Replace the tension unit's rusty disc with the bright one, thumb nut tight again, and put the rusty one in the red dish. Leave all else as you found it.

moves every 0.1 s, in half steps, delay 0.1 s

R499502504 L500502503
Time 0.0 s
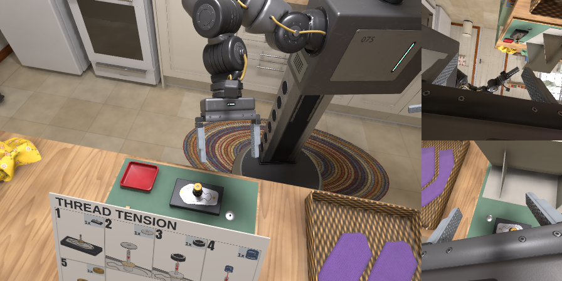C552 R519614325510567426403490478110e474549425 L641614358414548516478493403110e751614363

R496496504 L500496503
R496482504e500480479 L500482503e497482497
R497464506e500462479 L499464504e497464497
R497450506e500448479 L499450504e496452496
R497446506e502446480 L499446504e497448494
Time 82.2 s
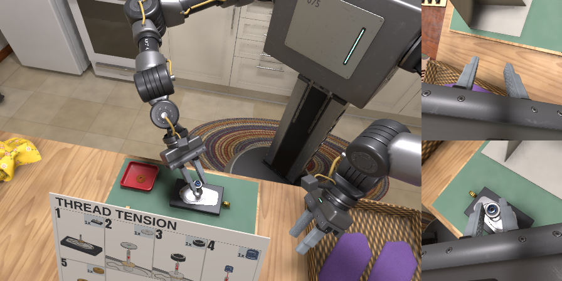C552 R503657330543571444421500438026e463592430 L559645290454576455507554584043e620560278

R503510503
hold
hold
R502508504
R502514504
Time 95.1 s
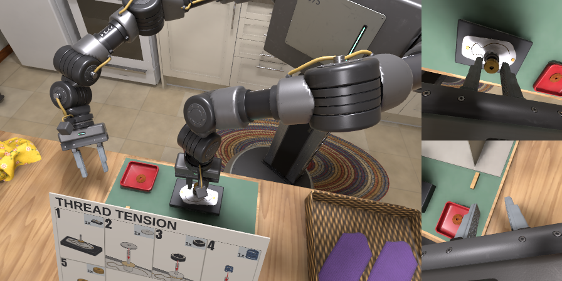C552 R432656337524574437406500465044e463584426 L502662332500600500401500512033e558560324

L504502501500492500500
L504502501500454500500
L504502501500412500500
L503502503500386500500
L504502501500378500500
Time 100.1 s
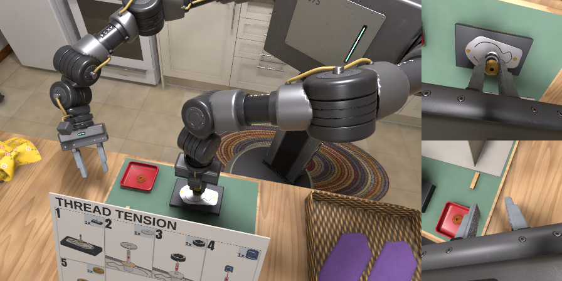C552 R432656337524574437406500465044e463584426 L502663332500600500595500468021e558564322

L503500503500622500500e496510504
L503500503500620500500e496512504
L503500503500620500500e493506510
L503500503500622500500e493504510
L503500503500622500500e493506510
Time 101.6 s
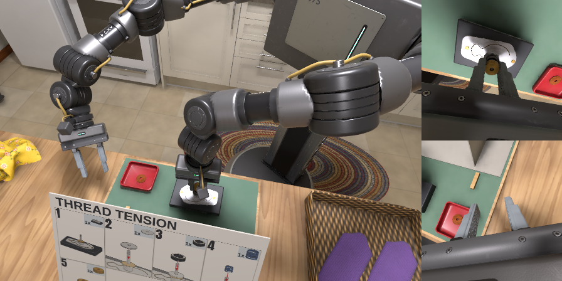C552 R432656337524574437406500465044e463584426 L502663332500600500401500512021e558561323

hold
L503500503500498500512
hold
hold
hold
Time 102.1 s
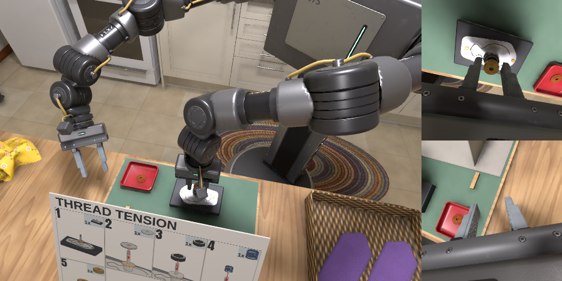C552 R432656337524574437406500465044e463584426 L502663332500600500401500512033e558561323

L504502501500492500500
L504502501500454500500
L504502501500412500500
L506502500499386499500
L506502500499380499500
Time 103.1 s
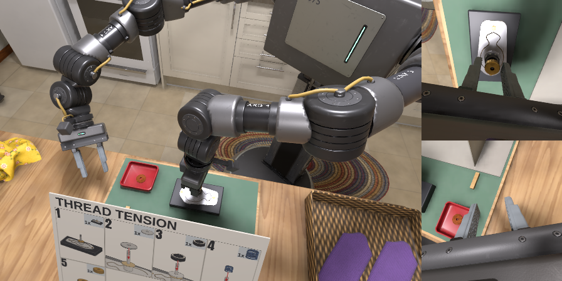C552 R432656337524574437406500465044e463584426 L502663332500600500476500403033e559572320

L503500503500380500500e489500512
L503500503500380500500e492502512
L506500503500380500500e492504509
L504500501499378499500e492506512
L504500501499378499500e489504512
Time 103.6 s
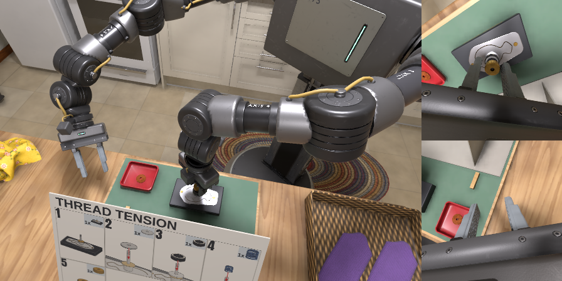C552 R432655336524574437406500465044e463584426 L502663332500600500578500438033e559571319

Re513510474 L506502503500380500500e492504512
L503498503500380500500
L506502503500378500500e491508510
L507506504500378500500e492510512
L504500501500380500500e491498510
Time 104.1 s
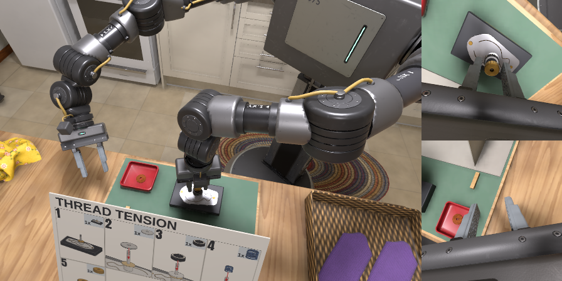C552 R432656337524574437406500465044e463584426 L502663332500600500596500527033e559572319

L503500503500378500500e495506512
L504500501500380500500e492504509
L506502503500380500500e491502510
L504502501500380500500e489504512
L503500503500378500500e489506512
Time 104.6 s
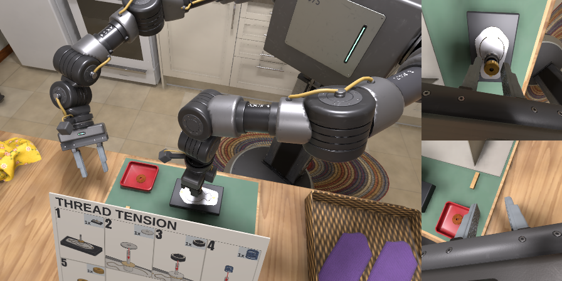C552 R432656337524574437406500465044e463584426 L502663332500600500515500599033e559571320

L506500503500378500500e493510507
L506500503500386500500e493512507
L504502501500426500500
L504502501
hold
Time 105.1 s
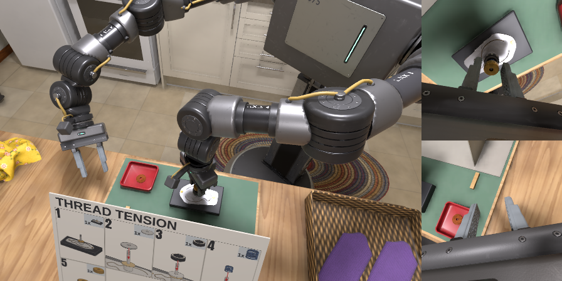C552 R432656337524574437406500465044e463584426 L502663332500600500444500583033e559573319

L506500503500500500500
hold
hold
L504502504500500500467
hold
hold
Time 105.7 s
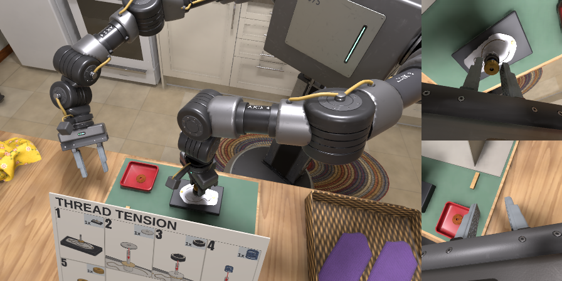C552 R432656337524574437406500465044e463584426 L502663332500600500443500582024e559573319

hold
L503502503500526500500
L503502503500570500500
L503502503500606500500e489478517
L503502503500618500500
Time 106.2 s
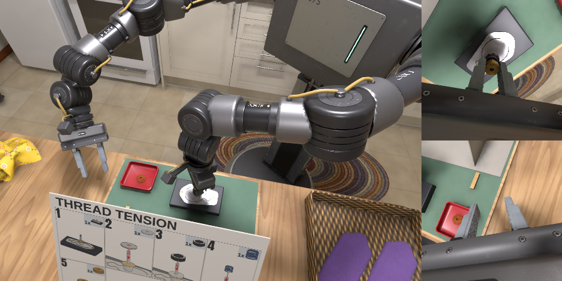C552 R432656337524574437406500465044e463584426 L502663332500600500471500596021e559572320

L503502503500620500500
L503502503500620500500e488472522
L503502503500620500500e490484520
L503502503500622500500e492502514
L503502503500620500500e495510506
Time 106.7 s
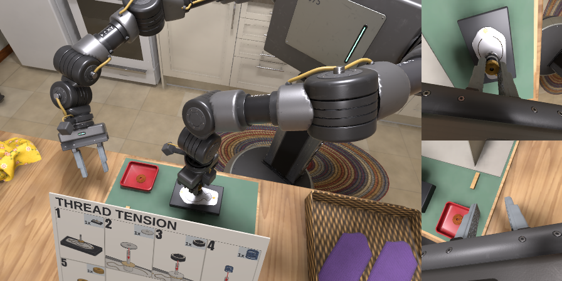C552 R432656337524574437406500465044e463584426 L502663332500600500575500566021e558564322

L503502503500622500500e493506510
L503502503500620500500e493508510
L503502503500622500500e493510510
L503502503500620500500e495512506
L503502503500620500500e495510506
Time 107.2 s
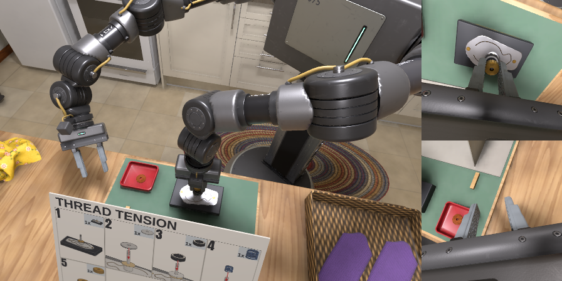C552 R432655337524574437406500465044e463584426 L502663332500600500595500468021e558564322

L503502503500620500500e495512506
L503502503500620500500e493510510
L503502503500620500500e493510510
L503502503500620500500e495508506
L503502503500622500500e493510510
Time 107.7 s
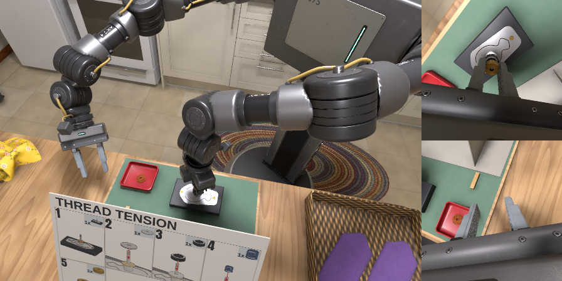C552 R432656337524574437406500465044e463584426 L502663332500600500531500405021e558564322

L503502503500622500500e493512510
L503502503500622500500e495508506
L503502503500622500500e495510506
L503502503500620500500e493508510
L503502503500620500500e493510510
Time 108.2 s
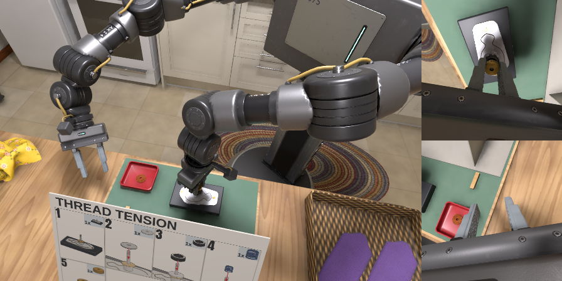C552 R432656337524574437406500465044e463584426 L502663332500600500433500426021e558564322

L503502503500620500500e493506510
L503502503500620500500e493504510
L503502503500596500500
L503502503500552500500
L503502503500516500500
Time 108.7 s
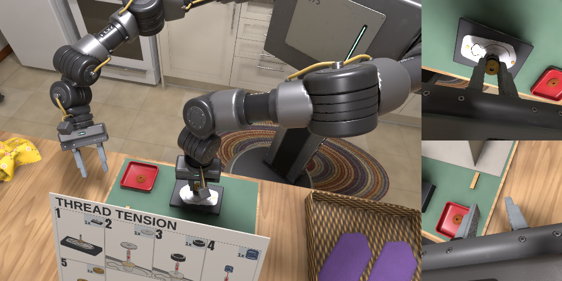C552 R432656337524574437406500465044e463584426 L502663332500600500400500510021e558562323

hold
hold
L503502503500500500512
hold
hold
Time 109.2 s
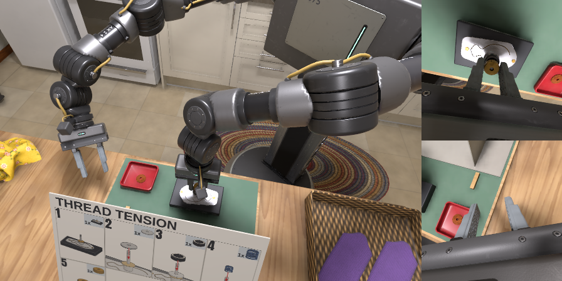C552 R432656337524574437406500465044e463584426 L502663332500600500401500513032e558562323

hold
L504500501500492500500
L504500501500452500500
L504500501500410500500
L504502501500384500500
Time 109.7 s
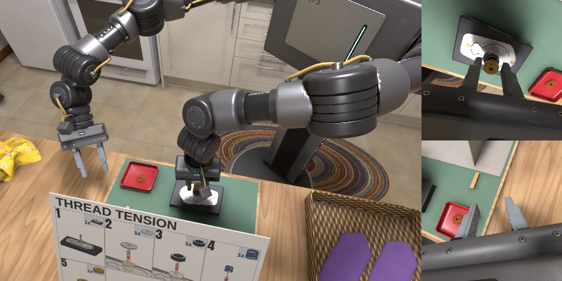C552 R432656337524574437406500465044e463584426 L502663332500600500401500483033e558564322

R509502505 L504502501500378500500
L504502501500380500500
L506502503500380500500
L506502503500378500500e499526504
L507502501499380499500e493516510
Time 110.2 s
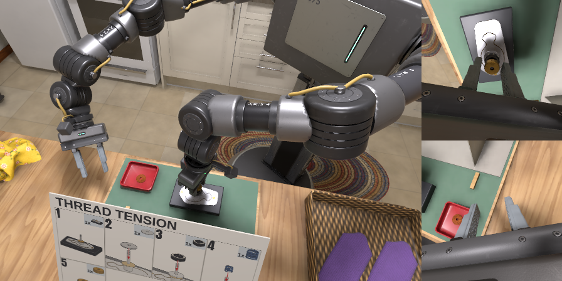C552 R432656337524574437406500465044e463584426 L502663332500600500456500410033e559570320

L504500501499380499500e492510514
L503500503500380500500e492504512
L503502503500378500500e493504513
L504502501500378500500e495504512
L504500501500378500500e492508509
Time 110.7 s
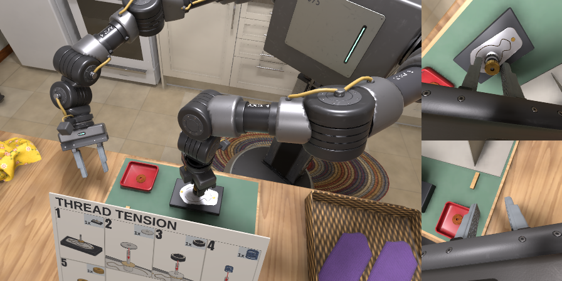C552 R432656337524574437406500465044e463584426 L502663332500600500555500417033e559572320

L506500503500380500500e495504509
L506502503500380500500e492506509
L504500501499380499500e492508514
L504500501499378499500e492508514
L503500503500378500500e492504512
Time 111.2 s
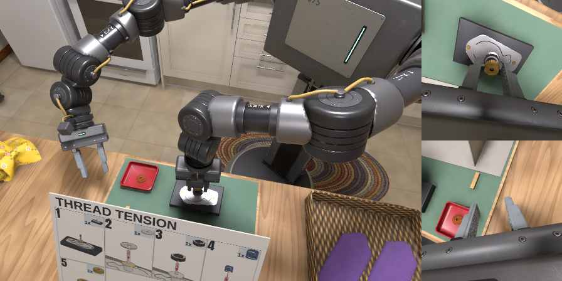C552 R432656337524574437406500465044e463584426 L502663332500600500600500506033e559572319

L503500503500378500500e492504512
L506502503500378500500e492506512
L506502503500378500500e493508510
L504500501500380500500e493504510
L506504503500380500500e495504512
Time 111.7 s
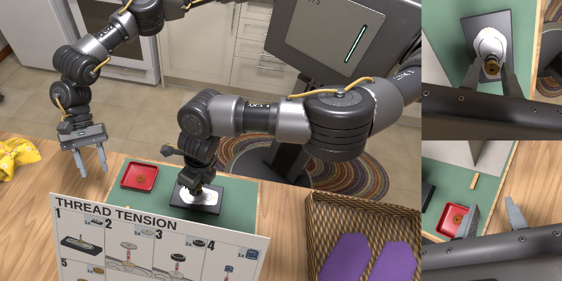C552 R432655337524574437406500465044e463584426 L502663332500600500545500589033e559572320

L504500504500380500500e491502510
L504500504500378500500e491504510
L504500501500386500500
L504502501500426500500
L507502501500468500500
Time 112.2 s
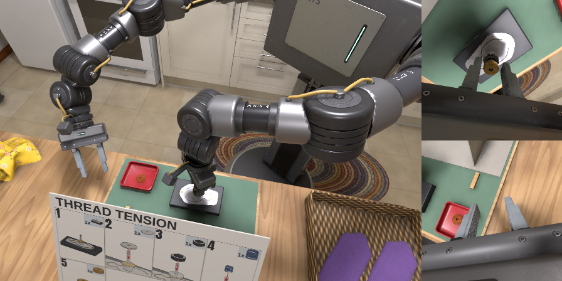C552 R432656337524574437406500465044e463584426 L502663332500600500449500586033e559572320

L506502503
hold
hold
hold
L504502501500500500467
hold
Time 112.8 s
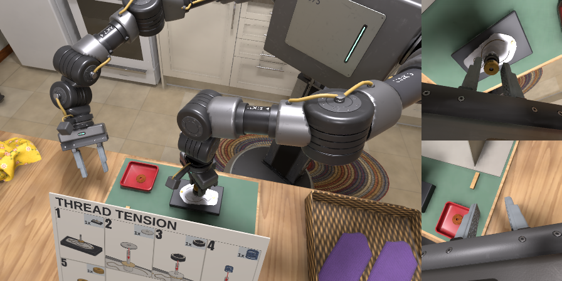C552 R432656337524574437406500465044e463584426 L502663332500600500444500583033e559574319

hold
hold
L504500504500508500500
L504500504500546500500
L504500504500590500500
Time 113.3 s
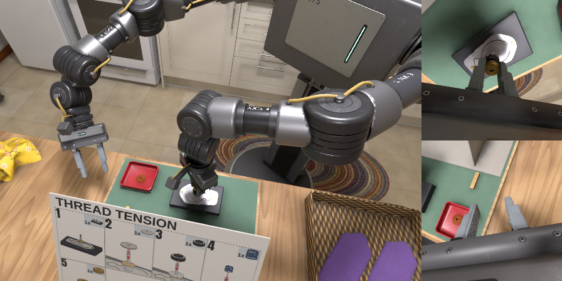C552 R432656337524574437406500465044e463584426 L502663332500600500445500583021e560574319

L504500504500616500500e489476517
L504500504500620500500
L504500504500620500500e488470522
L506500503500622500500
L504500501500622500500e491486516
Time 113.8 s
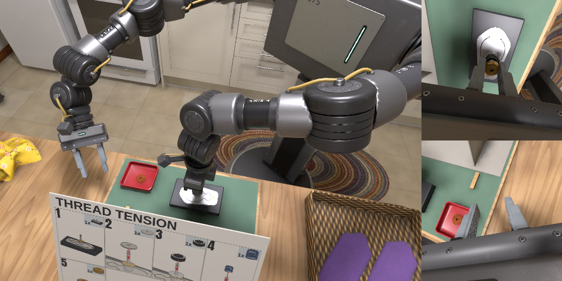C552 R432656337524574437406500465044e463584426 L502663332500600500542500591021e558565322

L504500501500620500500e493502510
L504500501500620500500e493508510
L504500501500620500500e493506510
L504500501500620500500e495510506
L504500501500620500500e495512509
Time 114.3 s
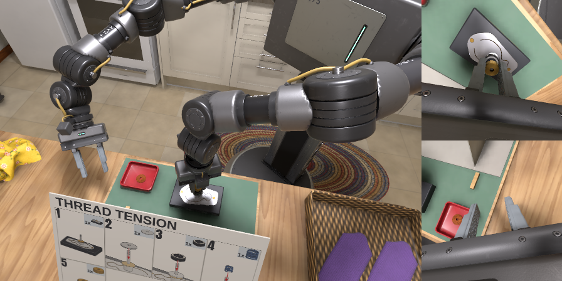C552 R432656337524574437406500465044e463584426 L502663332500600500598500520021e558564322

L504500501500620500500e495512509
L503500503500620500500e493508510
L503500503500622500500e493510510
L503500503500622500500e493506510
L503500503500622500500e493506510
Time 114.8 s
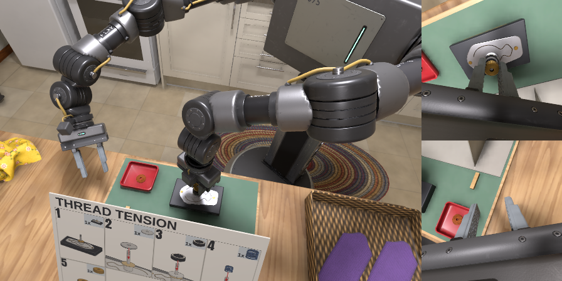C552 R432656337524574437406500465044e463584426 L502663332500600500567500426021e558564322

L503500503500620500500e495506506
L503500503500620500500e495510506
L503500503500622500500e493508510
L503500503500622500500e493506510
L503500503500620500500e495510509
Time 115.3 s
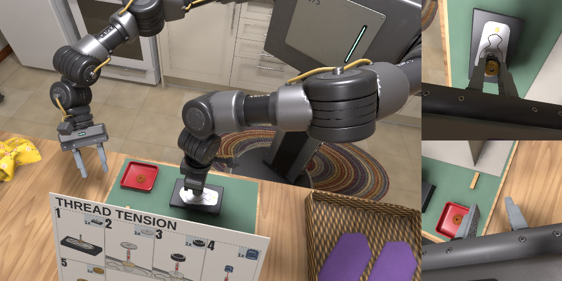C552 R432656336524574437406500465044e463584426 L502663332500600500469500405021e558564322

L503500503500620500500e495512509
L503500503500620500500e495510506
L502500504500622500500
L502500504500614500500
L503500503500576500500
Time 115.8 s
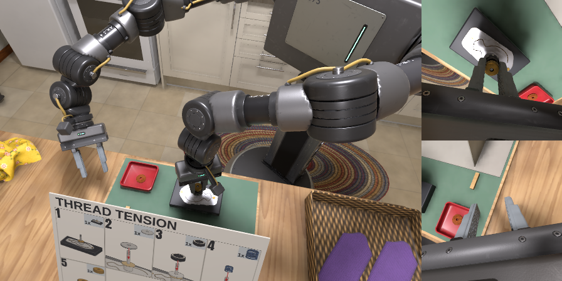C552 R432656336524574437406500465044e464584426 L502664332500600500402500479021e558563322

hold
hold
L504500504500500500500
hold
hold
L504500504500500500512
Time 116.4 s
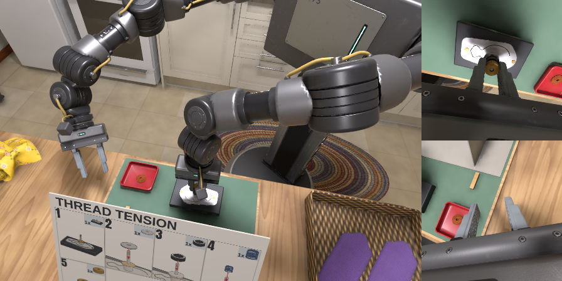C552 R432656336524574437406500465044e464584426 L502664332500600500401500513021e557561324

hold
hold
hold
L503502500500474500500
L503502500500430500500
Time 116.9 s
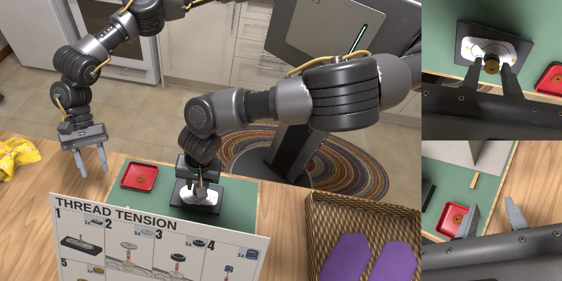C552 R432656337524574437406500465044e464584426 L502663332500600500400500508033e557561324

L504502501500394500500
L506502503500380500500
L506502503500378500500
L504502501500380500500
L504500501500380500500
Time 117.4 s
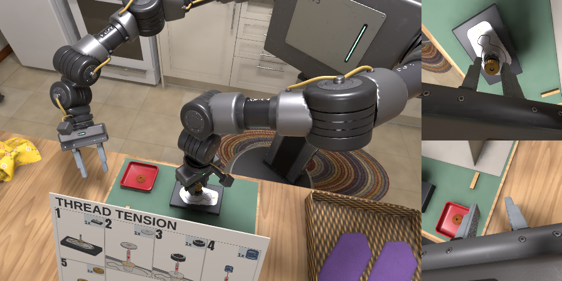C552 R432656337524574437406500465044e464584426 L502663332500600500438500422033e559569320

L504502501500378500500
L504502501500380500500e496522507
L506502503500380500500e492508509
L504500504500380500500e492498512
L504500504500380500500e491502510
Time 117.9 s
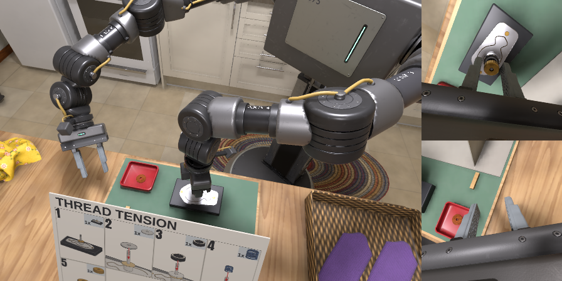C552 R432656336524574437406500465044e464584426 L502664332500600500527500404033e559572319

L503500503500378500500e492506512
L504500501500378500500e491506510
Re513504474 L504500501500378500500e492504514
L504502501500380500500e492504512
L506502503500380500500e491508510
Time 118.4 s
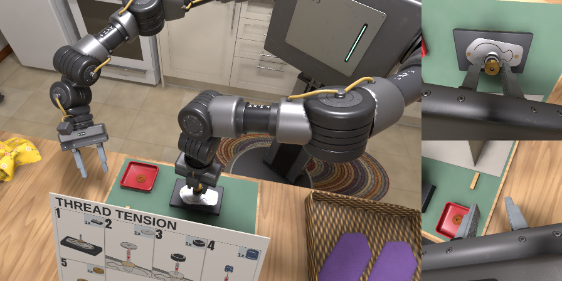C552 R432656337524574437406500465044e463584426 L502664332500600500599500485033e559572319

L504498501500380500500e492504509
L506502503501380499500e489506512
L506504503501380499500e493510513
L503498503500378500500e491504510
L504500501500378500500e492504509
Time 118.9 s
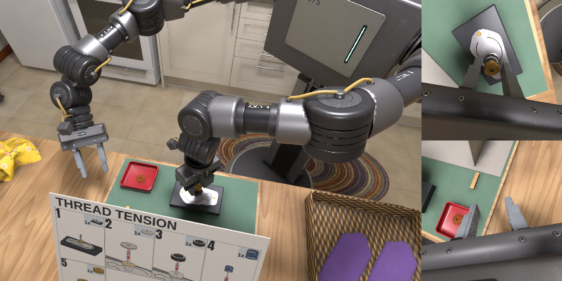C552 R432656337524574437406500465044e463584426 L502663332500600500562500578033e559572319

L504502501500380500500e491504510
L504502501500378500500e491508510
L504502504500378500500e491508510
L506500503500378500500
L506500503500406500500
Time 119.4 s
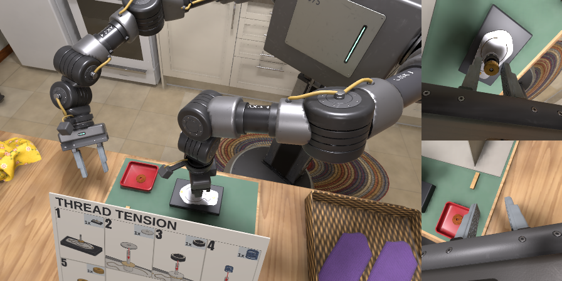C552 R432656337524574437406500465044e463584426 L502664332500600500474500596033e559572319

L506502503500448500500
hold
hold
hold
L504500501500500500467
hold
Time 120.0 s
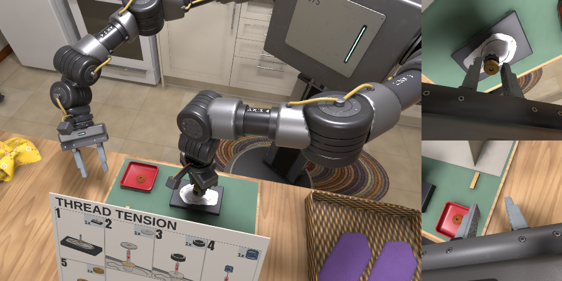C552 R432656337524574437406500465044e463584426 L502664332500600500444500583033e560575319

hold
hold
hold
hold
L504502504500526500500
L504502504500570500500e489482515
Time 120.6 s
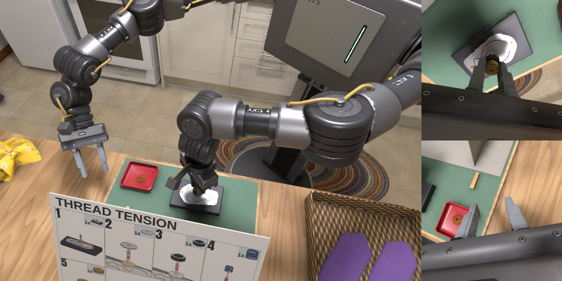C552 R432656337524574437406500465044e463584426 L502663332500600500444500583021e560575319

L504502504500606500500
L504502504500620500500
L503502503500620500500
L503502503500620500500e487472523
L503502503500620500500
